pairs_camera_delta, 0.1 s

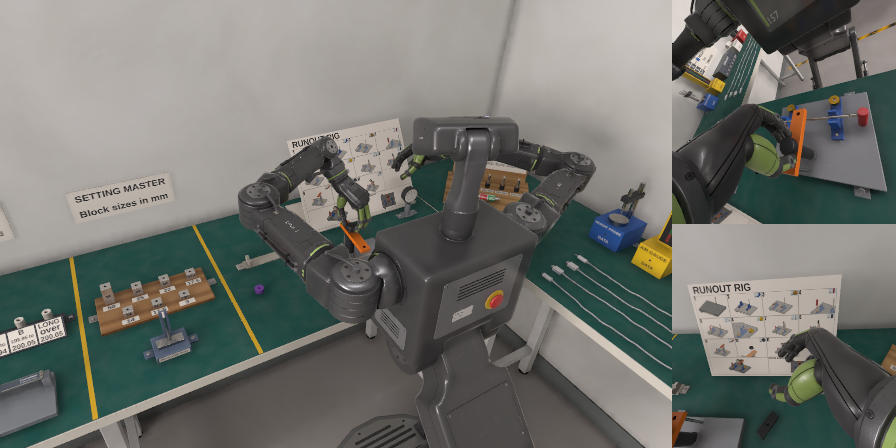R 197 -163 1439, -64 70 30, -24 -56 79, 45, tips 15 17 124, 24 76 126, 6 76 126, -10 40 66, -21 39 60. L 44 2 1324, -2 82 57, -86 -30 41, 24, tips 15 -26 124, 24 -66 125, 6 -65 125, -10 -43 56, -22 -41 51. Base. Camera 882, 2 -82 -57

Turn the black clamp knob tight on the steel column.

R: position x=+0 y=+0 z=+0 grip=+1 thumb thumb_x=+0 thumb_y=+0 thumb_z=+0 index index_x=+0 index_y=+0 index_z=+0 middle middle_x=+0 middle_y=+0 middle_z=+0 ring ring_x=+0 ring_y=+0 ring_z=+0 little little_x=+0 little_y=+0 little_z=+0 | L: position x=+0 y=-1 z=-1 rotation rx=-0.6 ry=+18.1 rz=+12.5 grip=-15 thumb thumb_x=+2 thumb_y=-16 thumb_z=-4 index index_x=-1 index_y=+8 index_z=-2 middle middle_x=-1 middle_y=+6 middle_z=-2 ring ring_x=+0 ring_y=+0 ring_z=+0 little little_x=+1 little_y=+1 little_z=+1 | base forward=+0 left=+0 turn_left=+0.0
